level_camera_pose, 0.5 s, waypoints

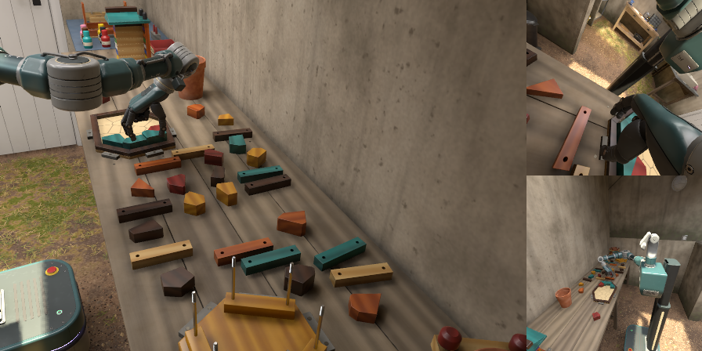R -291 539 1063, 0 100 1, -96 1 -27, 60, tips 15 9 124, 24 83 126, 6 84 126, -10 41 65, -22 40 58. Base. Camera 625, 3 52 85, 100 -5 0
R427635516500600501404501473060t500500500i500500500m500500500r500500500l500500500 B500500500

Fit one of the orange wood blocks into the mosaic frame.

R431640475500600501417500444060l500499501
